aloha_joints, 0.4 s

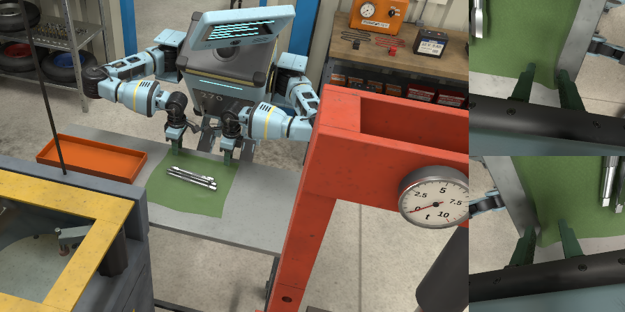R joints 123 34 -95 131 89 -86 6, 361 -107 30, 0 0 -100, 100 0 0, 34. L joints 126 33 -95 130 91 -85 7, 360 98 41, 0 -1 -100, -100 1 0, 34. Torso joints 341. Base. Camera 1513 352 1072, -74 -15 -65, -26 96 8
[2.193, 0.570, -1.654, 2.275, 1.590, -1.492, 0.125, 0.31, 2.154, 0.602, -1.653, 2.286, 1.552, -1.502, 0.111, 0.31, 0.341, 0.000, 0.000, 0.000]

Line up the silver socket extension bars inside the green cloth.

[2.255, 0.483, -1.573, 2.084, 1.707, -1.561, 0.025, 0.31, 2.200, 0.662, -1.600, 2.291, 1.634, -1.543, 0.054, 0.31, 0.341, 0.000, 0.000, 0.000]
